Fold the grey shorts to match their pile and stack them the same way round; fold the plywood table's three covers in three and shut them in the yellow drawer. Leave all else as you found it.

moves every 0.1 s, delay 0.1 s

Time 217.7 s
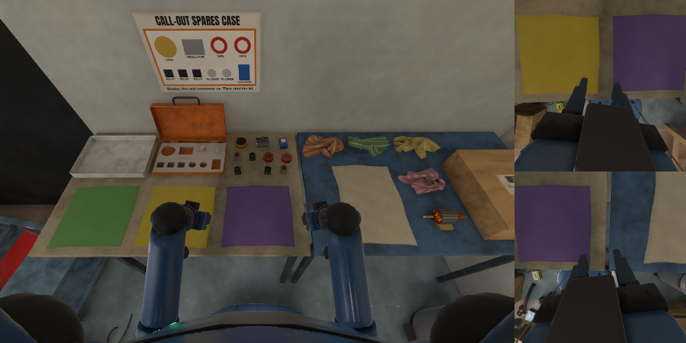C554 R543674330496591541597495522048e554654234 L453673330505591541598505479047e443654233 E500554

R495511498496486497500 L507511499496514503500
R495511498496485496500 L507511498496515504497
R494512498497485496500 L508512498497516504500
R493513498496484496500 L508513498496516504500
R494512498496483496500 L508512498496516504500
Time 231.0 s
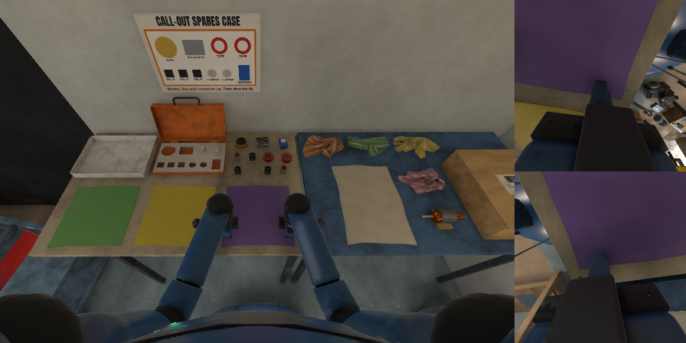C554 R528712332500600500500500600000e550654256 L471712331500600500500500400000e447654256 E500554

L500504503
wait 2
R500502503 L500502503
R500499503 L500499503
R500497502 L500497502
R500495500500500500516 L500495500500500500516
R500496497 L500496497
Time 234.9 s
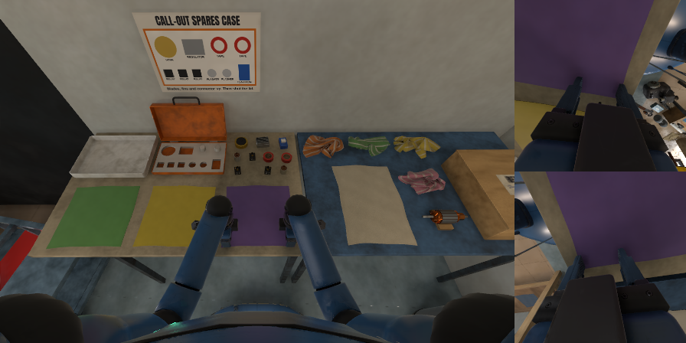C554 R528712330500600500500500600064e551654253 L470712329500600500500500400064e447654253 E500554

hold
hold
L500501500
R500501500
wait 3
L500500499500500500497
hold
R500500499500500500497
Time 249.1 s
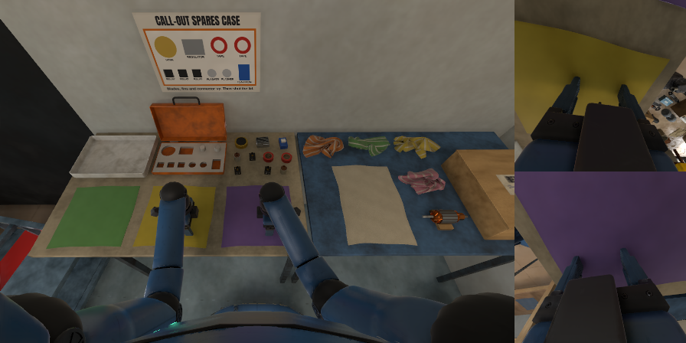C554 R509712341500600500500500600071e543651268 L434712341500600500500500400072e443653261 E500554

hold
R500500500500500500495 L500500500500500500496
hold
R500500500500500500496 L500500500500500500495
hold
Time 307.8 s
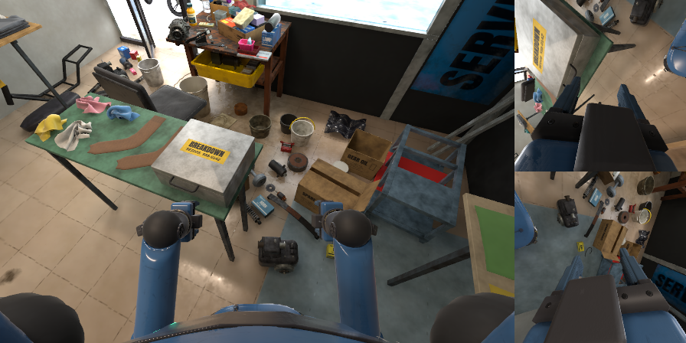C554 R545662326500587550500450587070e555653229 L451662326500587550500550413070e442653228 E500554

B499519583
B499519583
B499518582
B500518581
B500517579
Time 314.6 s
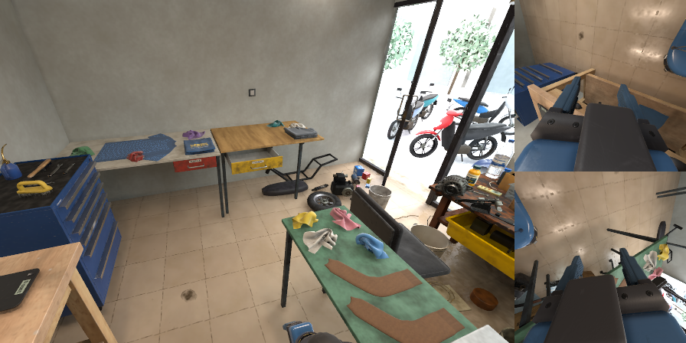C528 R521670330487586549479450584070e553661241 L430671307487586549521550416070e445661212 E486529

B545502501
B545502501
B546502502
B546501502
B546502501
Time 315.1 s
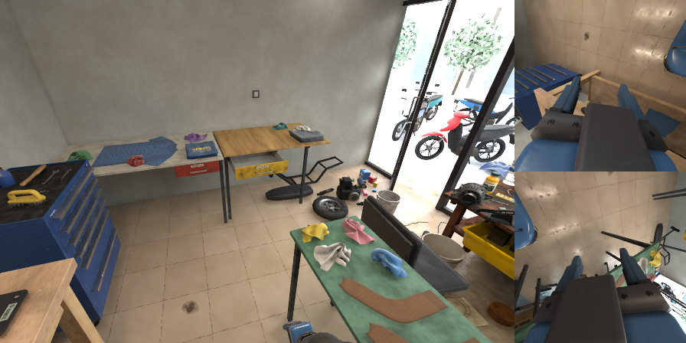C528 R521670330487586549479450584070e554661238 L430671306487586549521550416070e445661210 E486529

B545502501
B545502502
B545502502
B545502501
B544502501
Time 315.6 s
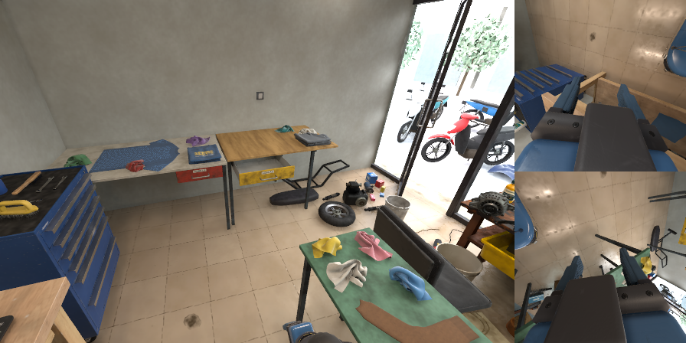C528 R521670330487586549479450584070e554661238 L430671306487586549521550416070e445661210 E486529

B543502502
B542502502
B541501501
B540501501
B540502501
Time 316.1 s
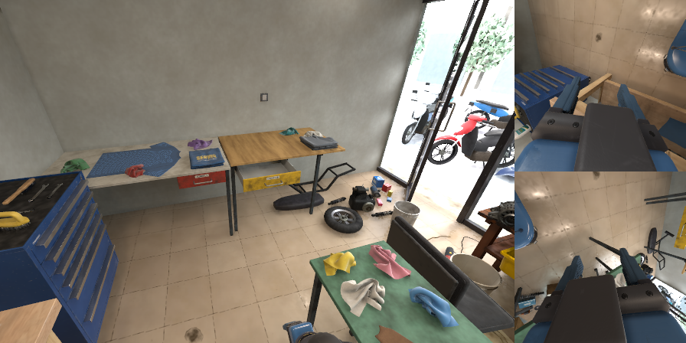C528 R521670330487587548479450584070e554661241 L430671306487587549521550416070e445661212 E486529

B538502501
B536501501
B535501501
B534502501
B531502501
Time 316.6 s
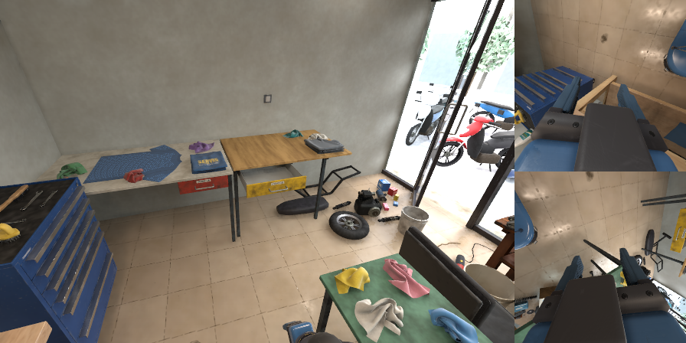C528 R521670330487587548479450584070e554661240 L430671306487587549521550416070e445661211 E486529

B529501501
B528501501
B527501501
B524501501
B522501501
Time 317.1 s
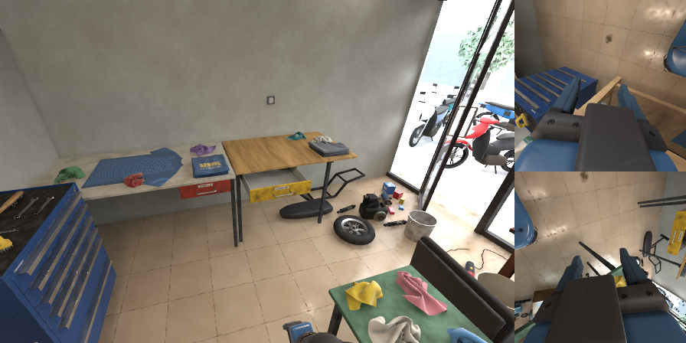C528 R521670330487587548479450584070e554661240 L430671306487587549521550416070e445661211 E486529

B520501501
B518501501
B515501500
B513500500
B511500501
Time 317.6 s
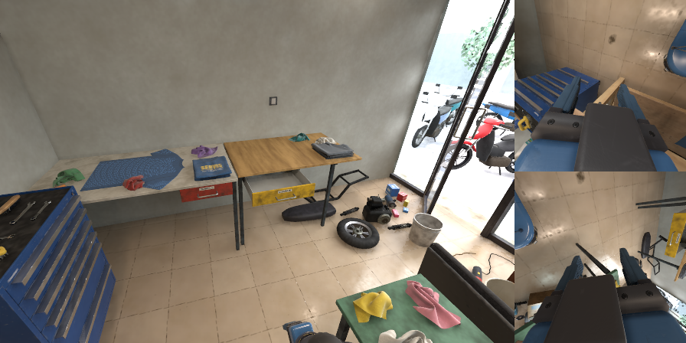C528 R521670330487587548479450584070e554661239 L430671306487587548521550416070e446661210 E486529

B509500501
B507500500
hold
B501501500
B502501500
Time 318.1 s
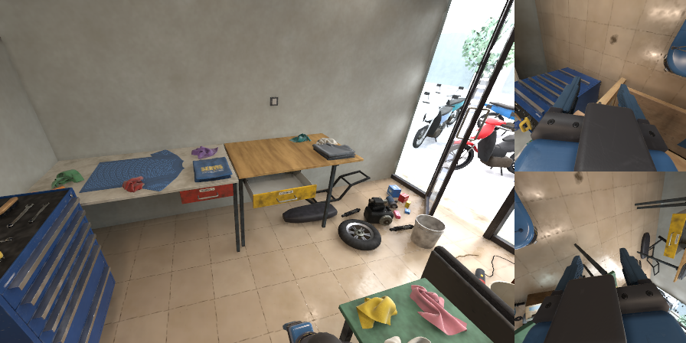C528 R521670330487587548479450584070e554661238 L430671306487587548521550416070e445661209 E486529

B503500500
B505500499
B508500499
B511500499
B513500499
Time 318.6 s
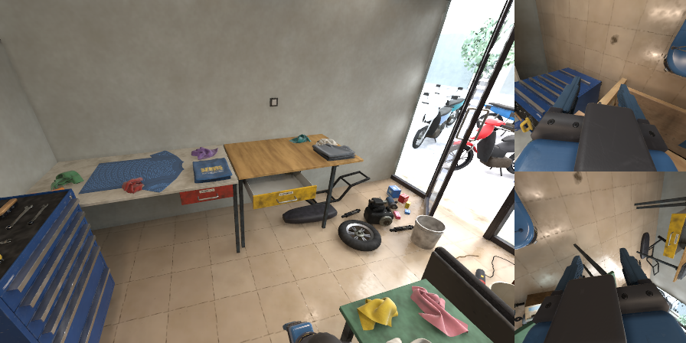C528 R521670330487586549479450584070e554661239 L430671307487586549521550416070e445661210 E486529

B515501499
B517501499
B520501499
B522501498
B524501498
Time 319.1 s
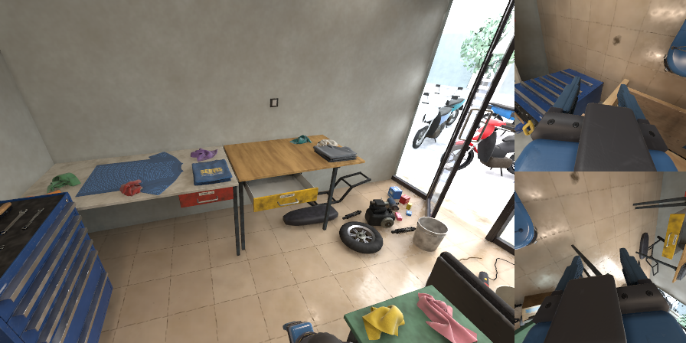C528 R521670330487586549479450584070e554661239 L430671307487586549521550416070e445661210 E486529

B526501498
B528501498
B529501498
B531501498
B533501497
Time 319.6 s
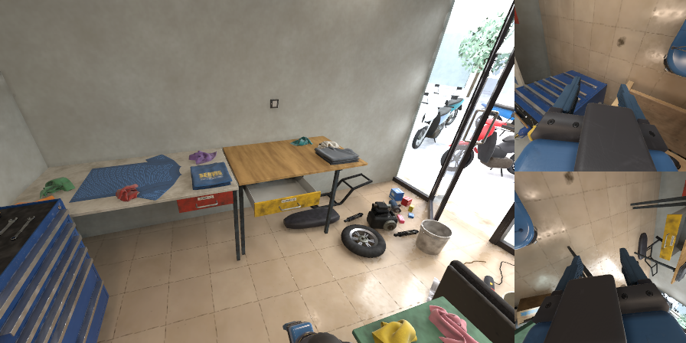C528 R521670330487586549479450584070e554661238 L430671306487586549521550416070e445661210 E486529

B535501497
B536501497
B538501497
B539501497
B540501497
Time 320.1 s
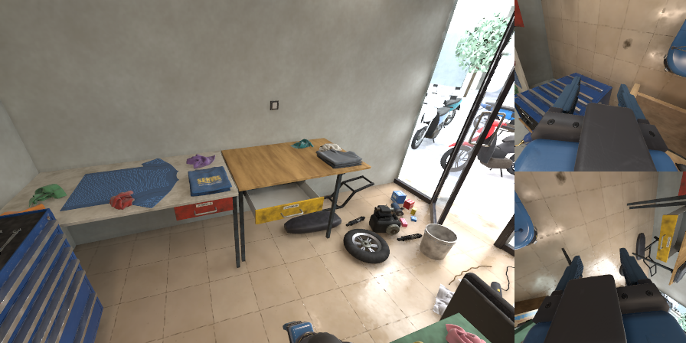C528 R521670330487586549479450584070e554661238 L430671306487586549521550416070e445661210 E486529

B541502497
B542502497
B544501497
B544501496
B544502496
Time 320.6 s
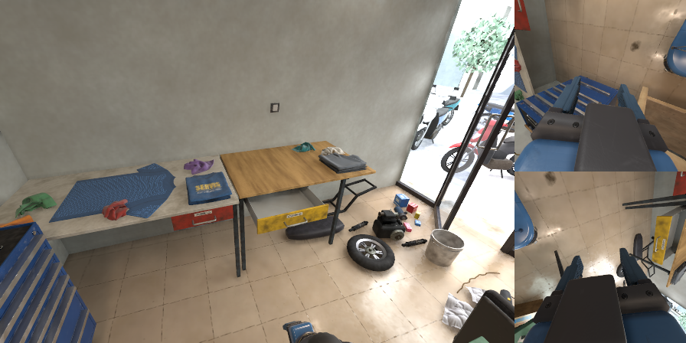C528 R521670330487586549479450584070e554661239 L430671307487586549521550416070e446661210 E486529

B545502497
B546501497
B546501496
B546501496
B545502497
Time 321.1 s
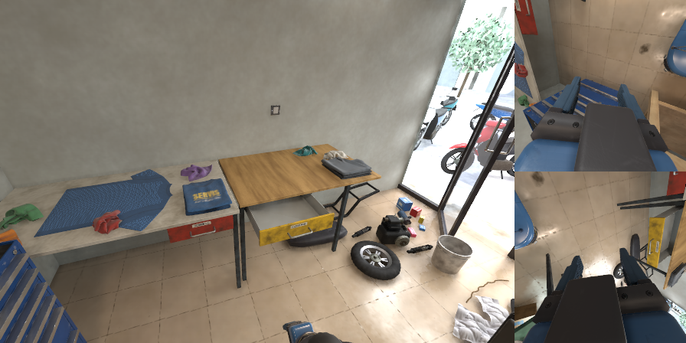C528 R521670330487586549479450584070e554661239 L430671307487586549521550416070e446661210 E486529

B545502497
B545501496
B545501496
B545502497
B544502497
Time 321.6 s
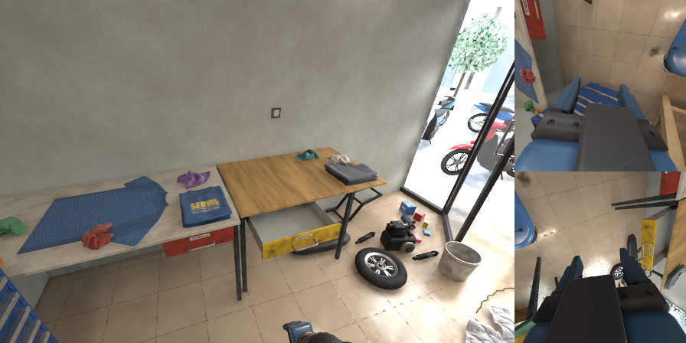C528 R521670330487586549479450584070e554661241 L430671307487586549521550416070e445661212 E486529

B543501496
B542501496
B541501497
B539501497
B538502497
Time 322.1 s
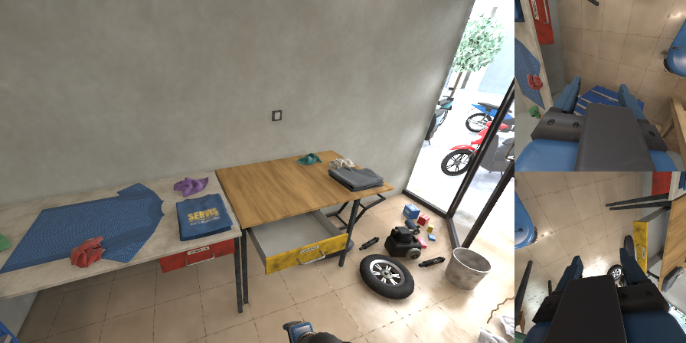C528 R521670330487587548479450584070e554661240 L430671306487587549521550416070e445661212 E486529

B537502497
B536501498
B534501498
B533501497
B531501497
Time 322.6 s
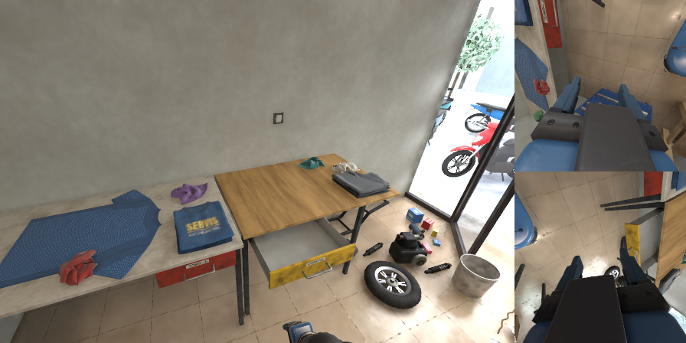C528 R521670330487587548479450584070e554661240 L430671306487587548521550416070e445661211 E486529

B529501498
B527501498
B525501498
B523501498
B521501498
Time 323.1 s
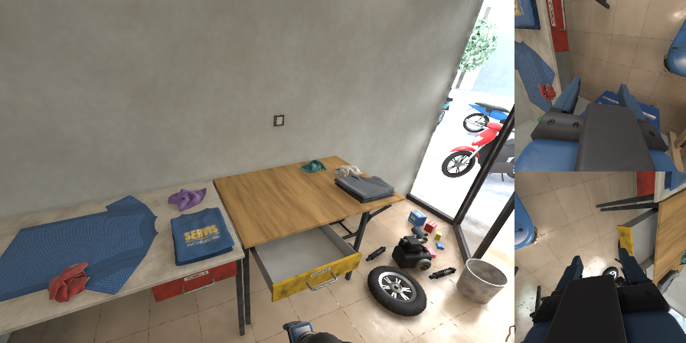C528 R521670330487587548479450584070e554661239 L430671306487587548521550416070e445661211 E486529

B519500499
B516500499
B514501499
B512501499
B510500499
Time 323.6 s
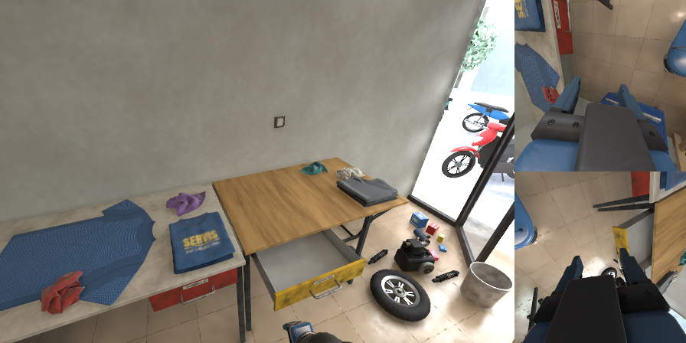C528 R521670330487587548479450584070e554661238 L430671306487587548521550416070e445661210 E486529

B507500499
B505500500
hold
hold
hold
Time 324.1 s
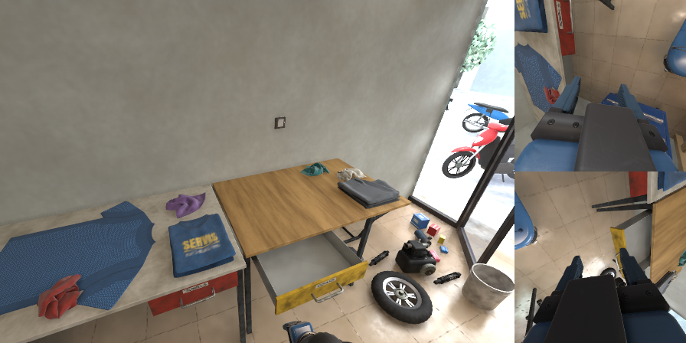C528 R521670330487587548479450584070e554661238 L430671306487587548521550416070e445661210 E486529

hold
hold
hold
E498503
E489520
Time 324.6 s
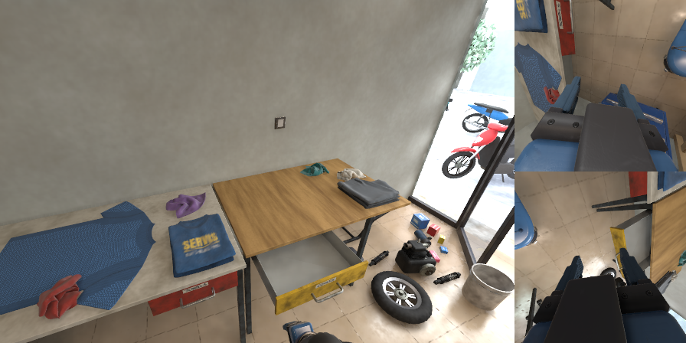C528 R521670330487586549479450584070e554661238 L430671306487586549521550416070e445661210 E486529

E475545
E464564
E464563
E476542
hold
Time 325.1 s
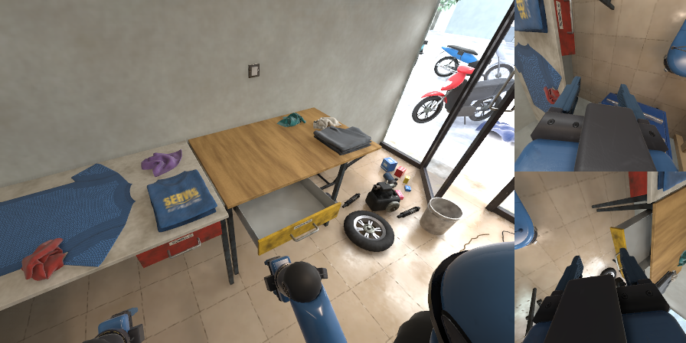C543 R506665335480586546467450580070e552656249 L419666298480586546533550420070e449656205 E477543

hold
hold
hold
hold
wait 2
B504496501
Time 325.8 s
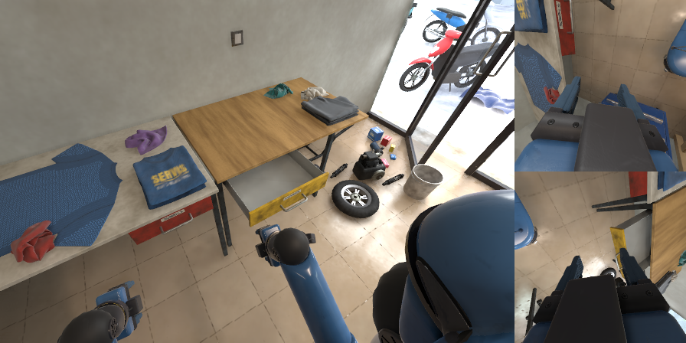C545 R504664335479586546465450579070e552655250 L418665296479586546535550421070e450655204 E476546

B511490502
B519483504
B525477505
B531472507
B535469508
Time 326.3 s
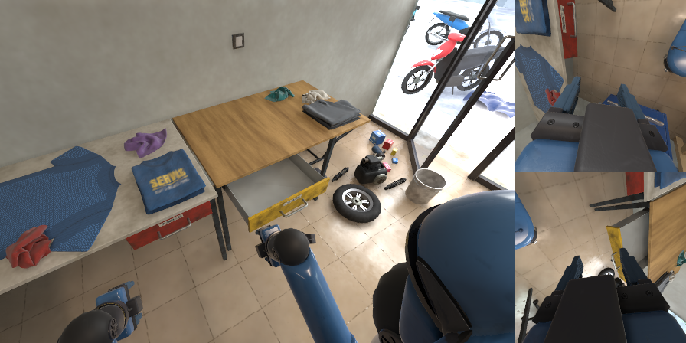C545 R504664336479586546465450579070e553655254 L418665297479586546535550421070e451655207 E476546

B537467508
B538466508
B539465508
B538466508
B535469508
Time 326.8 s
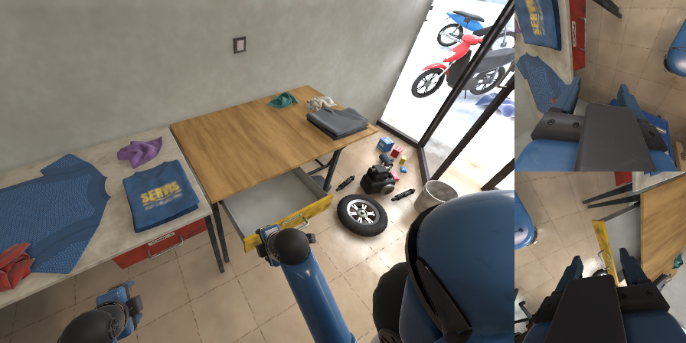C545 R504664335479586546465450579070e553655253 L418665296479586546535550421070e451655207 E476546

B531472507
B526477505
B519483504
B512489503
B505495501
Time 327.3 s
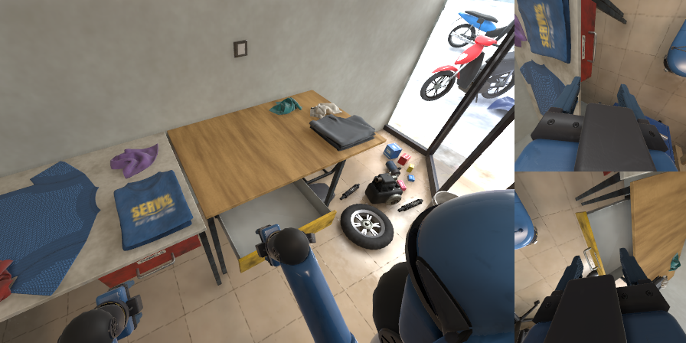C545 R504665335479587545465450579070e552655250 L418665296479587545535550421070e449655203 E476546

B501495500
B501489501
B503480503
B505471503
B507463504
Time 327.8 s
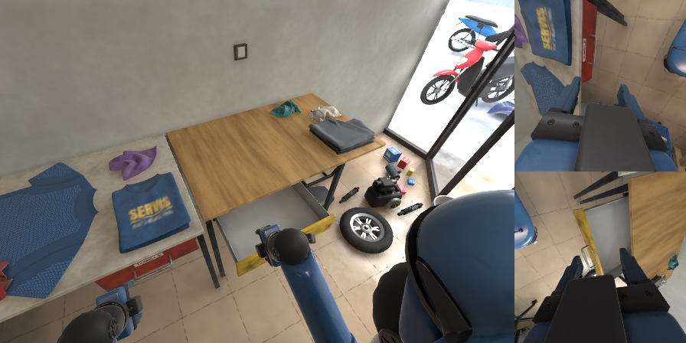C545 R504664336480586546464450579070e554655252 L418665297480586546535550421070e451655206 E476546

B508457505
B509451505
B509446505
B510443506
B510440507
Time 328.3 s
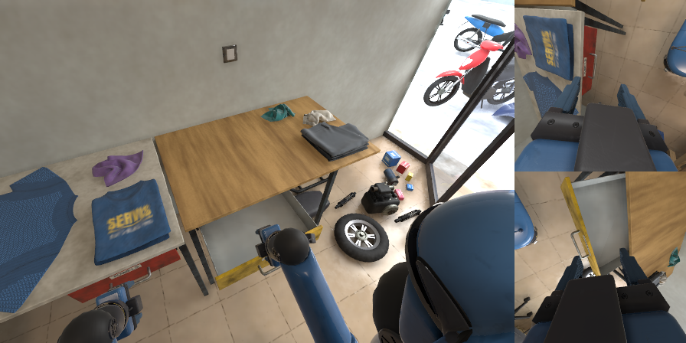C545 R504664335479586546465450579070e553655251 L418665296479586546535550421070e450655204 E476546

B511439507
B511438507
B510440506
B510443506
B510446506
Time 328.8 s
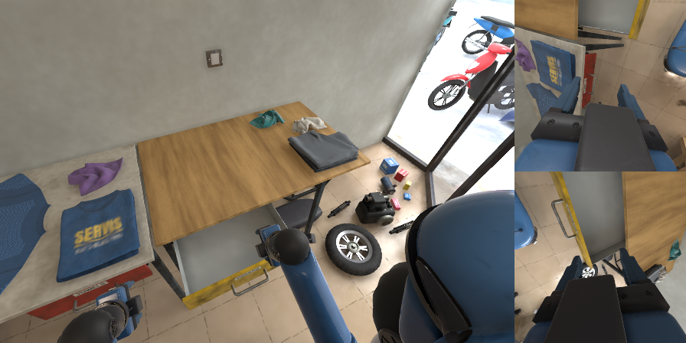C545 R504665335479587545465450579070e554655252 L417665296479587546535550421070e452655205 E476546

B508451505
B507457504
B506464504
B505471504
B503480502
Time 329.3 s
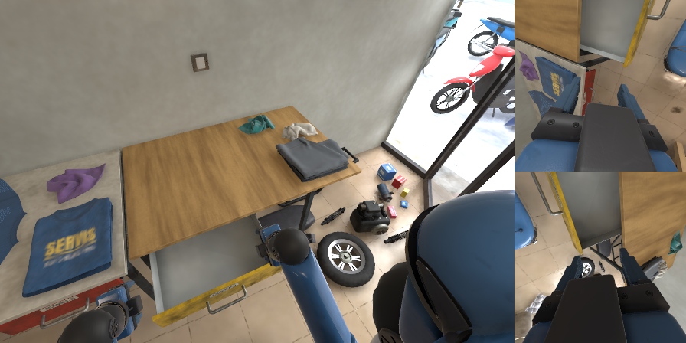C545 R503665335479587545465450579070e552655251 L417665296479587546535550421070e450655204 E476546

B502488501
hold
hold
hold
hold
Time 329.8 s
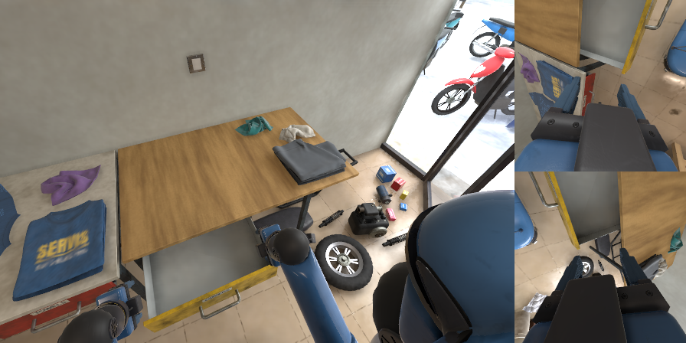C545 R504664335479587546465450579070e552655250 L418665296479586546535550421070e449655204 E476546

hold
hold
hold
hold
hold
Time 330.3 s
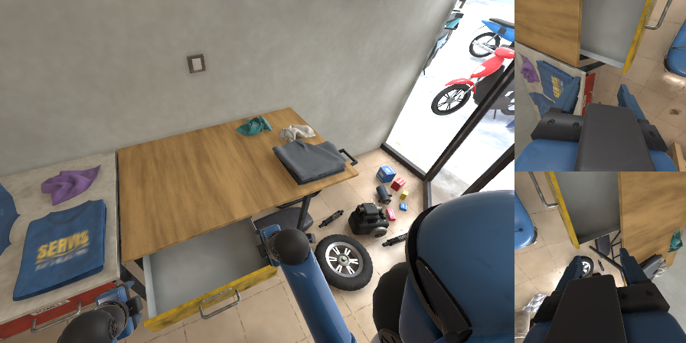C545 R504664335479587546465450579070e552655250 L418665296479586546535550421070e449655204 E476546

E503503
E519514
E540528
E552535
E543529
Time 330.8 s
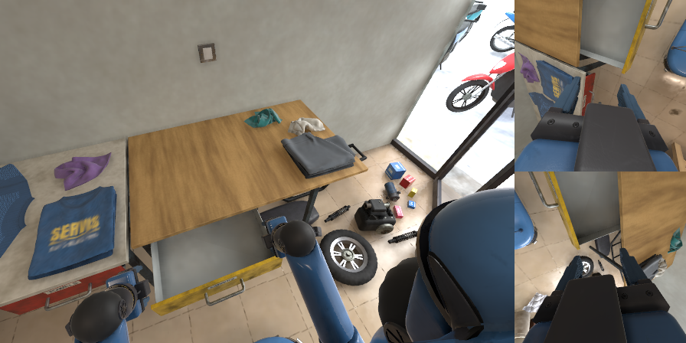C549 R514663335484586548473450582070e553654246 L425664305484586548527550418070e447654210 E482550

hold
hold
hold
hold
hold
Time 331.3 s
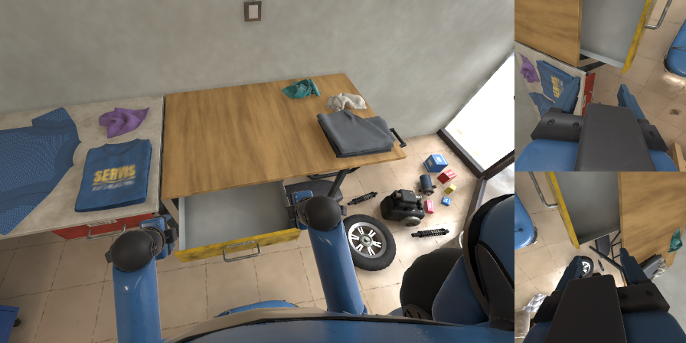C554 R526662334490586549483450585070e555653240 L434662314490586549517550415070e445653217 E489554

hold
R500503499501500500490
R500507497503500500480
R500513495505500501500
R500519493506500502470
R499525492508500502500
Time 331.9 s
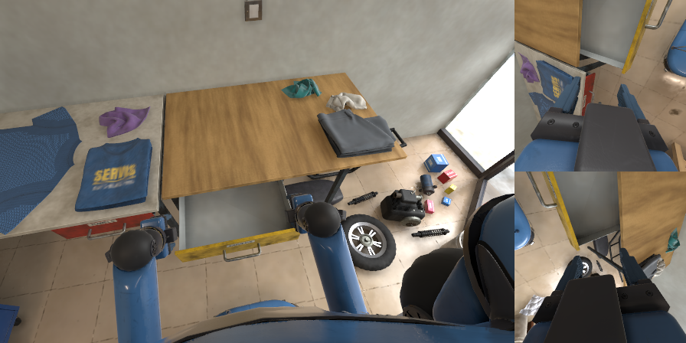C554 R526667332489584554483445582066e559650230 L434662314490587549517550415070e445653217 E489554

R499529491509501501471
R500532490510501502500
R500535490511500502490
R499537490511500502500
R499538490510500502490
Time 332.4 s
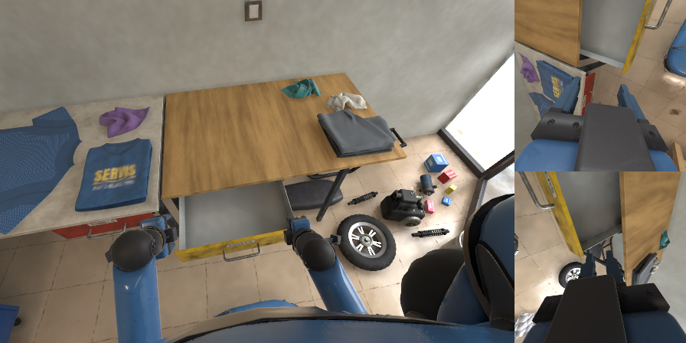C554 R526684327487572568486431571020e571641215 L434662314490586549517550415070e445653217 E489554

R500538491508500502500
R500536492507500501490
R499534494505500501500
R499532497503500501500
R499531500
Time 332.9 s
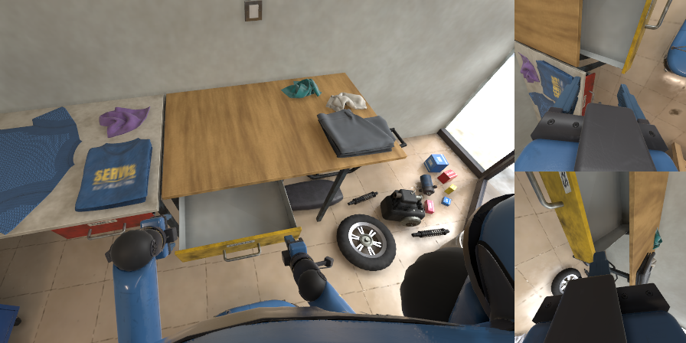C554 R526705323485562577488422561000e577640217 L434662314490586549517550415070e444653217 E489554

R499532502
R499533505500500500500
R499533507
R499531507
R499527507
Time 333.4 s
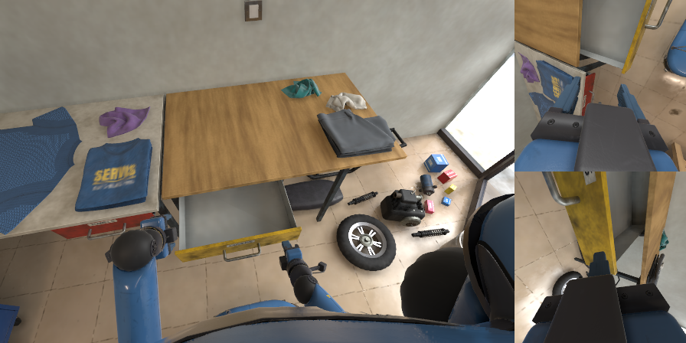C554 R525721325485561577488421560000e572644222 L434662314490586549517550415070e445653217 E489554

R499520505
R499513503
R499506501
R500502500
hold
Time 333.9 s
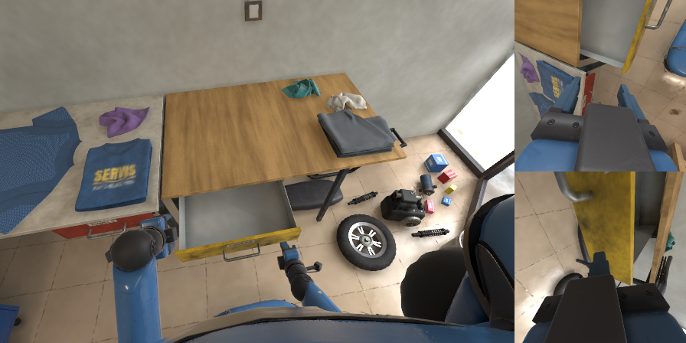C554 R524731328485562577488421560000e567647227 L434662314490586549517550415070e445653217 E489554

hold
R500499502
R499499504
R498500507
R498500510
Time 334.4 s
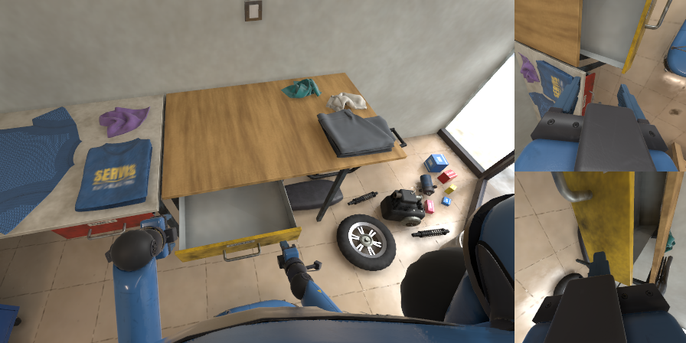C554 R524731330485562577488421561000e566648228 L434662314490586549517550415070e445653217 E489554

R498500512
R498500512
R498500513
R497500516
R497500519
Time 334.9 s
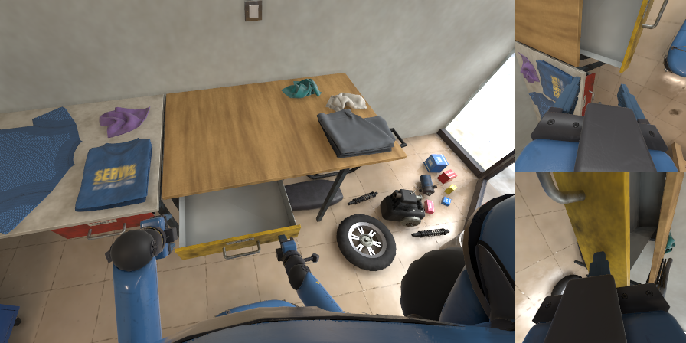C554 R523731336485562577488421561000e562650231 L434662315490586549517550415070e445653218 E489554

R496499522
R496499524
R495499526
R495499527
R495499528
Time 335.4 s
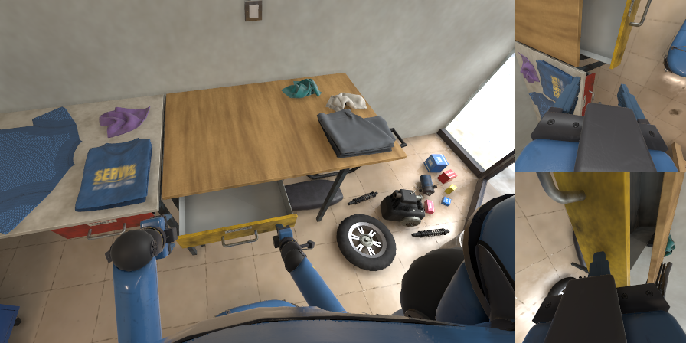C554 R520731348485562577488421561000e557652239 L434662314490586549517550415070e445653217 E489554

R495499529
R495500530
R495500530
R495500529
R496499528
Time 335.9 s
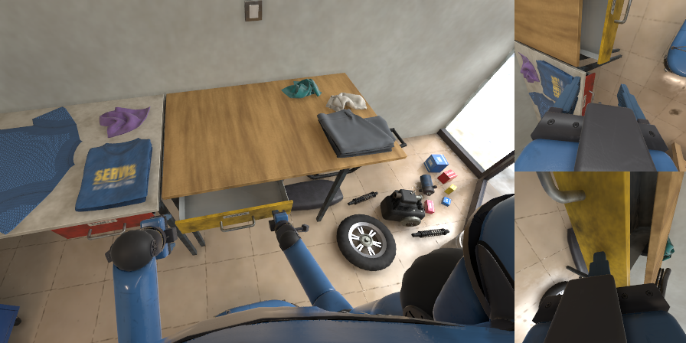C554 R517731364485562577488421561000e551654253 L434662315490586549517550415070e445653217 E489554

R496499527
R496499526
R496499525
R497499522
R497500520
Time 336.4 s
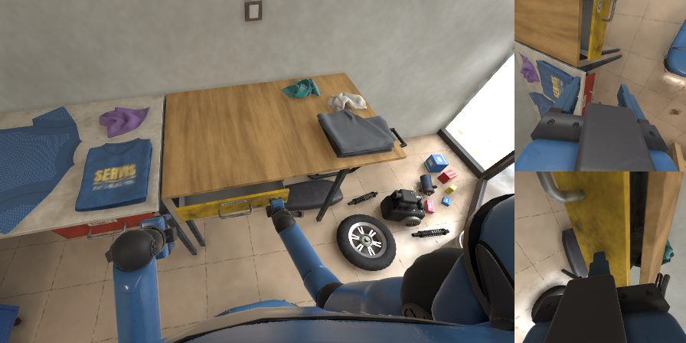C554 R515731379485562577488421561000e546654267 L434662314490586549517550415070e445653217 E489554

R497500517
R498500514
R499500512
R499500511
R499500510
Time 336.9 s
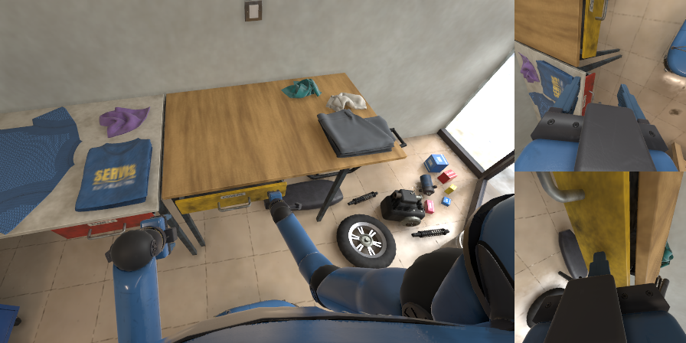C554 R513731387485562577488421561000e543652277 L434662315490586549517550415070e445653217 E489554

R499500510
R499500509
R499500508
R500500508
R500500507
